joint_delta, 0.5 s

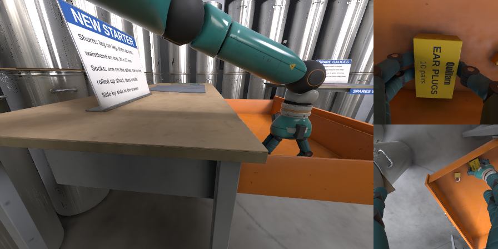R joints 144 70 -74 85 -64 115 144, 495 -209 1117, 0 0 -100, 0 100 0, 126, tips 0 -75 146, 12 74 147, -12 74 147. L joints 113 30 -96 64 -84 67 -4, 589 19 672, 0 -1 -100, 47 -88 1, 45, tips 0 31 145, 12 -31 146, -12 -31 146. Torso joints 351. Base. Head 34 20. Camera 168 53 912, 77 53 -34, 57 -82 0

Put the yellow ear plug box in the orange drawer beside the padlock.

L495494499489499499495485t500489498i500509498m500509498 B500500500
